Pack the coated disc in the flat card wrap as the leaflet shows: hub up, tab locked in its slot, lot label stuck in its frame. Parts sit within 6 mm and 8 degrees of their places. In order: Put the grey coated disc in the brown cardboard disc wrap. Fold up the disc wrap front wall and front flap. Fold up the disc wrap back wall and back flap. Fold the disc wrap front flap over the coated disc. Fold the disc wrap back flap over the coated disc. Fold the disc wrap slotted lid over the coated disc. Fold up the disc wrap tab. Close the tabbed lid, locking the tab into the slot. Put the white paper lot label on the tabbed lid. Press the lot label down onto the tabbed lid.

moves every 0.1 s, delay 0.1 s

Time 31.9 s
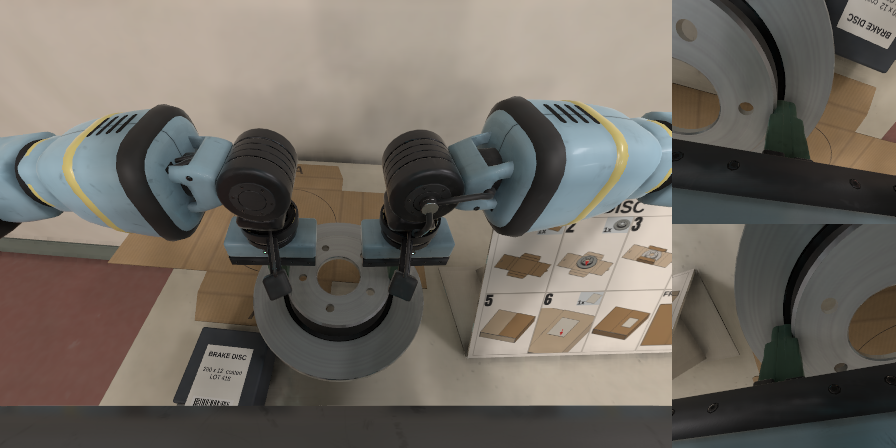C551 R525599298505600498400505502000e598536290 L478598298494600499400494501000e405544294 E500550

B504504500
B503503501
B503502501
B503502500
B502502500
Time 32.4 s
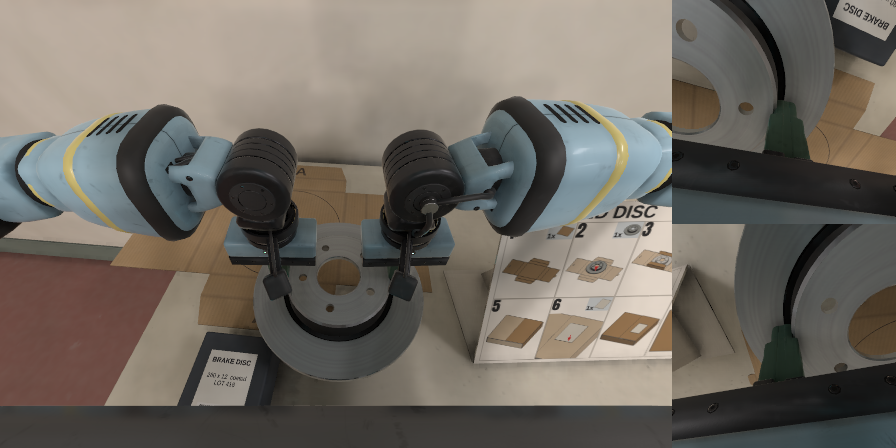C551 R525599298505600498400505502000e598536290 L478598298494600499400494501000e405544294 E500550

hold
B501501500
hold
B502502500
B507506501
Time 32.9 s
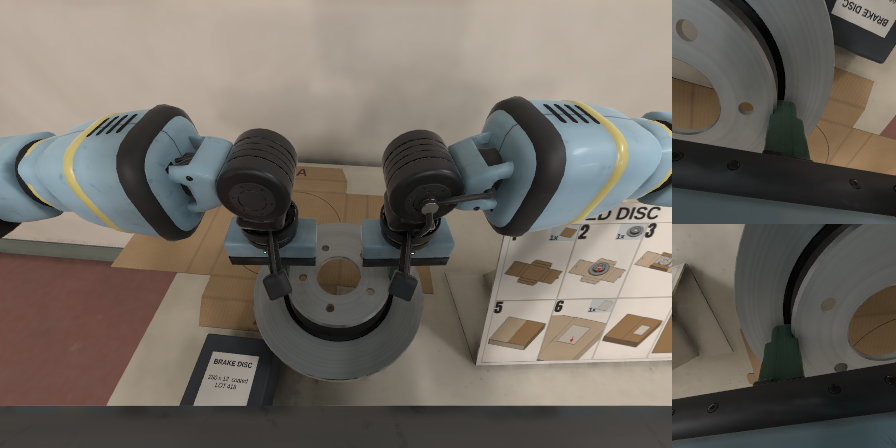C551 R525599298505600498400505502000e598536290 L478598298494600499400494501000e405544294 E500550

B516514503
B525522504
B530527505
B532529505
B530527505
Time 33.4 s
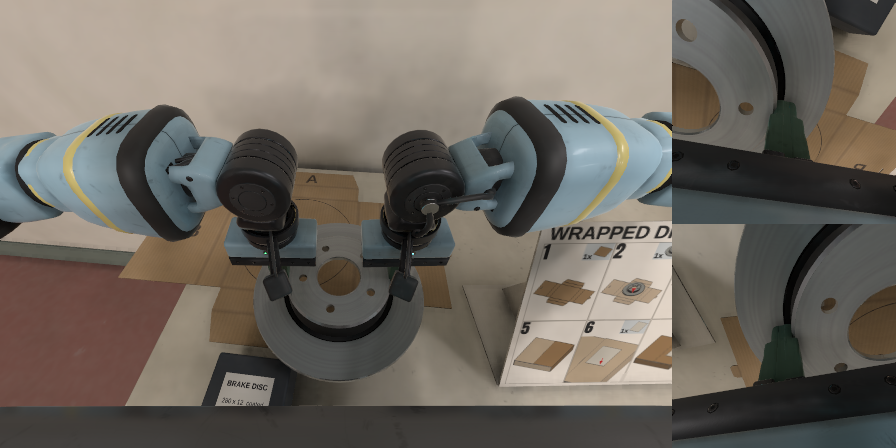C551 R525599298505600498400505502000e598536290 L478598298494600499400494501000e405544294 E500550

B525522503
B516515502
B507506501
hold
B499499500
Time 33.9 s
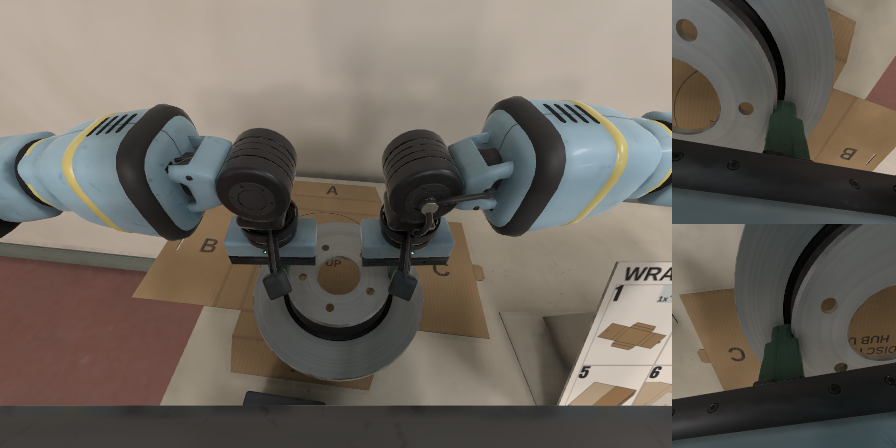C551 R525599298506600498400506502000e599536289 L479599298495600499400495501000e405544293 E500550

B494496499
B492494499
hold
hold
hold
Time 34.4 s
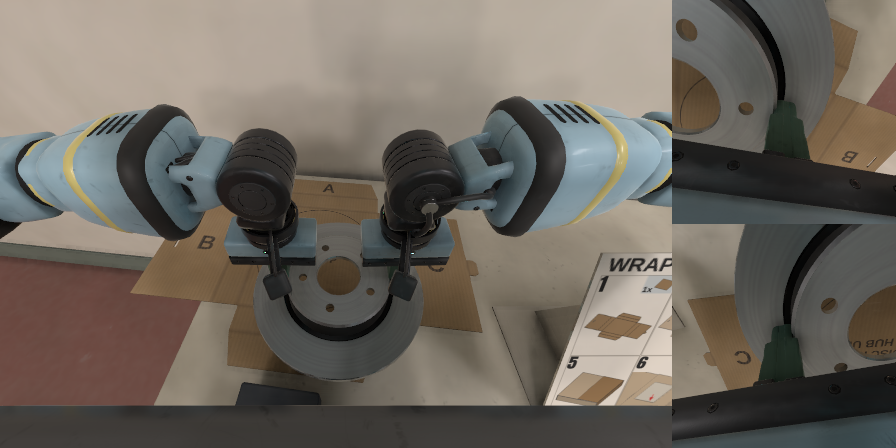C551 R525599298505600498400505502000e598536291 L478598298494600499400494501000e404544295 E500550

hold
hold
hold
hold
hold
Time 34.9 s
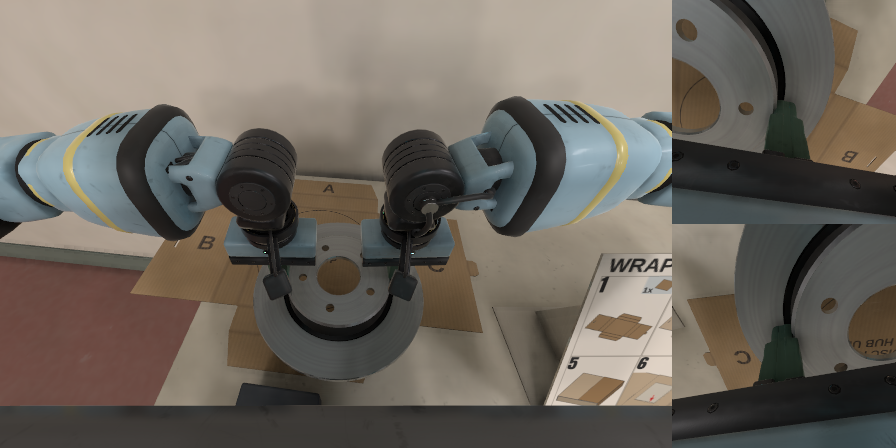C551 R525599298505600498400505502000e598536290 L478598298494600499400494501000e404544294 E500550

hold
hold
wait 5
B499499500
B497498500
B496497499
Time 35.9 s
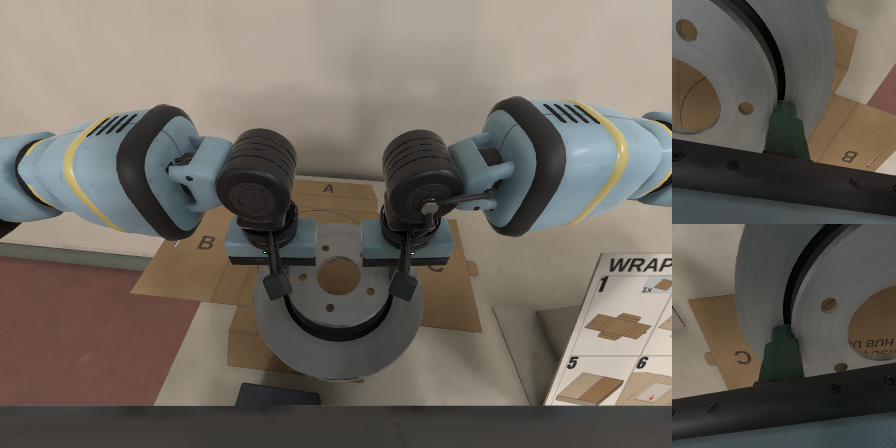C551 R525599298505600498400505502000e598536290 L478598298494600499400494501000e405544294 E500550

B496496499
B500500500
hold
hold
hold
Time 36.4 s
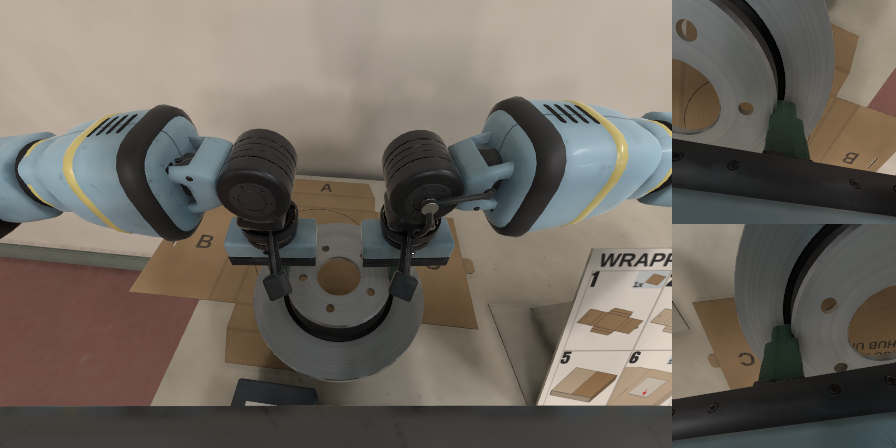C551 R525599298505600498400505502000e598536291 L478598298494600499400494501000e404544294 E500550

hold
hold
hold
hold
hold
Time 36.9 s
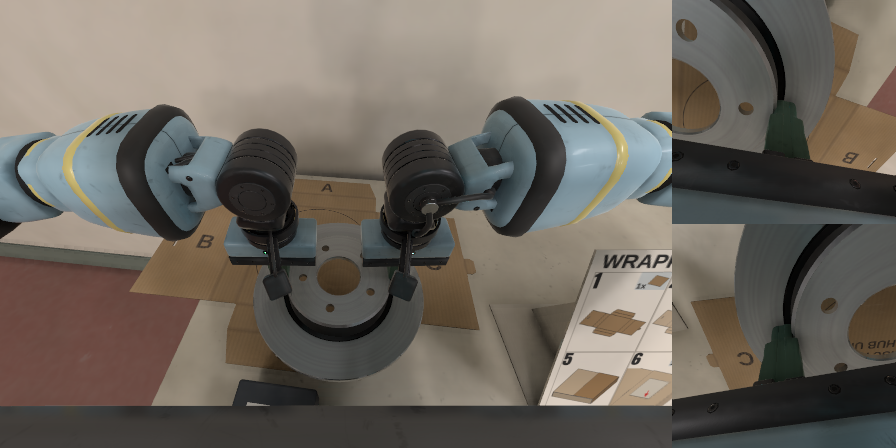C551 R525599298505600498400505502000e598536290 L478598298494600499400494501000e404544294 E500550

hold
R483486503 L515486503
R478487519 L509488519
R472488536 L503490535
R470490544 L499492544
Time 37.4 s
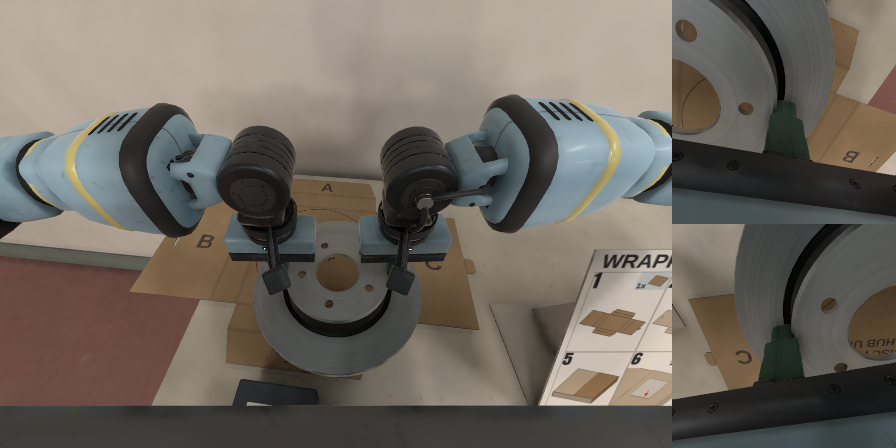C551 R524600301505600498400505502000e596537291 L477599302494600499400494501000e404544294 E500550

R471492543 L499495543
R473496538 L500499538
R475501533 L501503533
R477506527 L503507528
R478509523 L506511524
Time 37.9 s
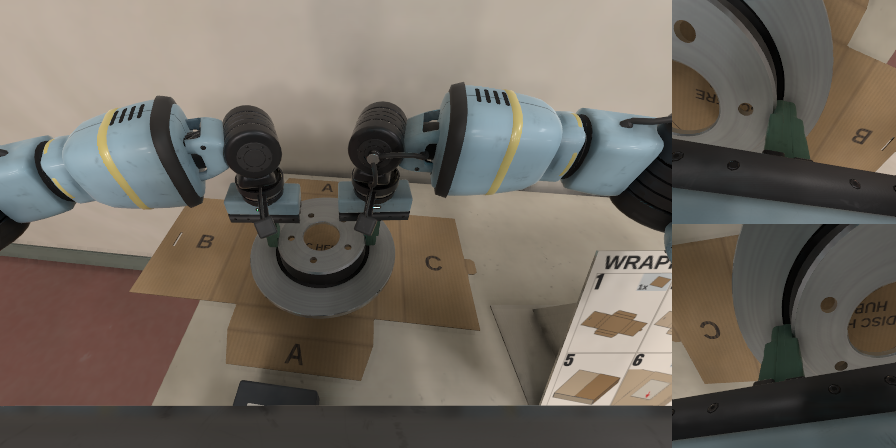C551 R517605323505600498400505502000e585541295 L471605323496600499400496501000e402548293 E500550

R478511519 L508513520
R477512517 L510514517
R476513516 L512514517
R476510514 L513511515
R478499508 L516499509
